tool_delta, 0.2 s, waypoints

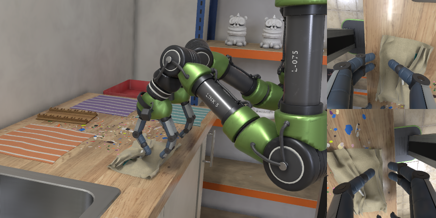R 54 359 1060, 8 100 -3, 94 -9 -32, 26, tips 0 -22 146, 12 21 147, -12 21 147. L -2 359 901, 9 100 -2, -94 9 32, 26, tips 0 22 146, 12 -21 147, -12 -21 147. Base. Camera 1330, 1 27 96, 100 -5 0

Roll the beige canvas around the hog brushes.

R506483465504500500500t500500500i500501500m500500500 L504515465496500500499t500500500i500499500m500500500
